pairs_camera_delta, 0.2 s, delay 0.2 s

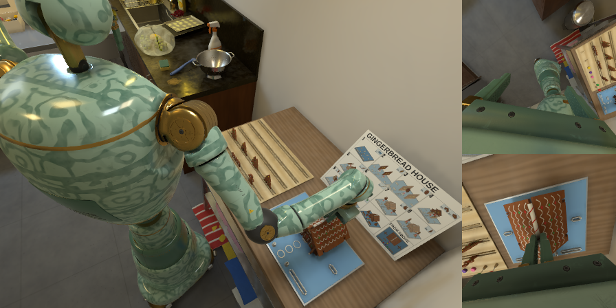R 339 220 833, -4 64 77, 47 69 -55, 7. L -445 -392 849, -3 64 77, 96 24 -16, 110. Base. Camera 942, 3 -64 -77

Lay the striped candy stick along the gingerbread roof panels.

R: position x=+0 y=+4 z=+5 rotation rx=+0.0 ry=+0.3 rz=+0.4 grip=-2 | L: position x=+0 y=+0 z=+0 | base forward=+0 left=+0 turn_left=+0.0
